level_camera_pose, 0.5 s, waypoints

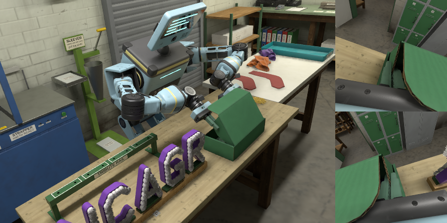R 177 683 1093, 61 52 -60, -73 7 -68, 2. L 366 685 1305, 66 52 -54, -60 -7 -80, 2. Base. Camera 829, -4 47 88, 100 7 0
R544671523561552440427507432002 L592671576566552446440493420002 B500500500

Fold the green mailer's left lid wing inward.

R543673524566543439431503428000 L591675578568545441436496423000
